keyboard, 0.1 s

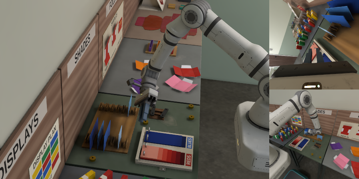R 84 957 1382, -13 48 -87, -50 73 47, 14. Base. Camera 1067, 3 51 86, 100 -5 0

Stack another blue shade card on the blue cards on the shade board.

> a18 r2 w1 i3 q2 j2
